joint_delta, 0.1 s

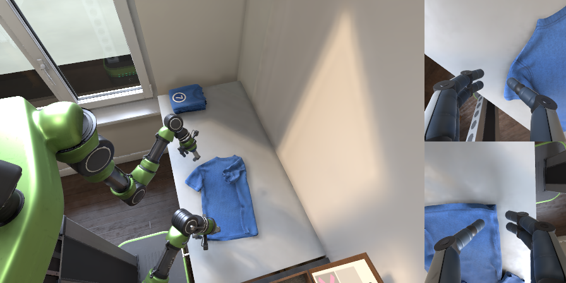R joints -48 -4 117 -32 -87 -131, 381 21 848, 1 0 -100, -99 13 -1, 36, tips 0 -27 145, 12 26 147, -12 26 147. L joints 41 -1 120 45 -113 109, 390 399 887, 0 0 -100, 64 -76 1, 39, tips 0 29 146, 12 -28 147, -12 -28 147. Torso joints 609. Base. Camera 342 -212 1925, 15 54 -83, 97 -25 1

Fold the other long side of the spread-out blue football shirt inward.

R491495503497494509499t500500500i500500500m500500500 L510498505498490498501t500500500i500500500m500501500 B500500500
